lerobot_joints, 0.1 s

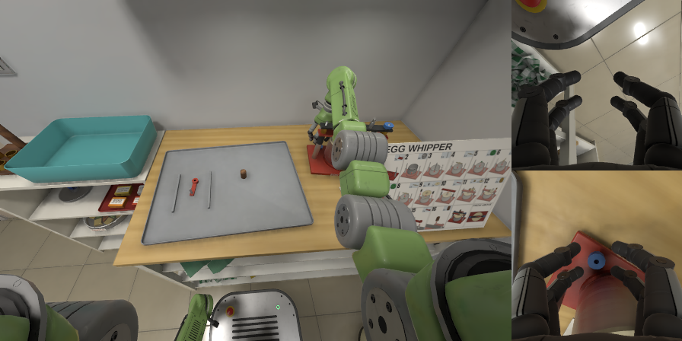R joints 12 66 20 16 45 -126 95, 705 -329 924, 3 1 -100, 45 -89 0, 38, tips 18 -27 147, 18 27 147, -18 27 147, -18 -27 147. L joints -2 -18 -12 72 146 58 147, 130 255 371, -9 24 -97, -83 51 21, 40, tips 18 28 147, 18 -28 147, -18 -28 147, -18 28 147. Torso joints 602. Base. Camera 109 -6 1444, 64 -4 -77, -7 -100 0
{"right_j1.pos": 12.4, "right_j2.pos": 66.3, "right_j3.pos": 20.1, "right_j4.pos": 15.9, "right_j5.pos": 45.4, "right_j6.pos": -125.5, "right_j7.pos": 95.3, "right_grip.pos": 30, "right_thumb_x.pos": 18.2, "right_thumb_y.pos": -27.2, "right_thumb_z.pos": 146.8, "right_index_x.pos": 18.4, "right_index_y.pos": 26.6, "right_index_z.pos": 146.5, "right_middle_x.pos": -18.4, "right_middle_y.pos": 26.8, "right_middle_z.pos": 146.8, "right_ring_x.pos": -18.4, "right_ring_y.pos": -26.6, "right_ring_z.pos": 146.5, "left_j1.pos": -2.0, "left_j2.pos": -17.8, "left_j3.pos": -12.3, "left_j4.pos": 72.2, "left_j5.pos": 146.5, "left_j6.pos": 57.7, "left_j7.pos": 146.9, "left_grip.pos": 32, "left_thumb_x.pos": 18.4, "left_thumb_y.pos": 28.1, "left_thumb_z.pos": 146.7, "left_index_x.pos": 18.4, "left_index_y.pos": -27.8, "left_index_z.pos": 146.5, "left_middle_x.pos": -18.4, "left_middle_y.pos": -27.8, "left_middle_z.pos": 146.5, "left_ring_x.pos": -18.4, "left_ring_y.pos": 27.7, "left_ring_z.pos": 146.5, "t1.pos": 602.3, "forward.pos": 0.0, "left.pos": 0.0, "turn_left.pos": 0.0}

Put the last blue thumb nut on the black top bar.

{"right_j1.pos": 12.3, "right_j2.pos": 64.8, "right_j3.pos": 19.5, "right_j4.pos": 16.9, "right_j5.pos": 44.2, "right_j6.pos": -123.7, "right_j7.pos": 94.3, "right_grip.pos": 30, "right_thumb_x.pos": 18.2, "right_thumb_y.pos": -26.7, "right_thumb_z.pos": 146.1, "right_index_x.pos": 18.4, "right_index_y.pos": 27.1, "right_index_z.pos": 146.8, "right_middle_x.pos": -18.4, "right_middle_y.pos": 26.9, "right_middle_z.pos": 147.0, "right_ring_x.pos": -18.4, "right_ring_y.pos": -27.1, "right_ring_z.pos": 146.8, "left_j1.pos": -2.0, "left_j2.pos": -17.8, "left_j3.pos": -12.3, "left_j4.pos": 72.1, "left_j5.pos": 146.5, "left_j6.pos": 57.7, "left_j7.pos": 146.9, "left_grip.pos": 31, "left_thumb_x.pos": 18.4, "left_thumb_y.pos": 28.0, "left_thumb_z.pos": 146.8, "left_index_x.pos": 18.4, "left_index_y.pos": -27.6, "left_index_z.pos": 146.7, "left_middle_x.pos": -18.4, "left_middle_y.pos": -27.6, "left_middle_z.pos": 146.7, "left_ring_x.pos": -18.4, "left_ring_y.pos": 28.3, "left_ring_z.pos": 146.7, "t1.pos": 602.3, "forward.pos": 0.0, "left.pos": 0.0, "turn_left.pos": 0.0}
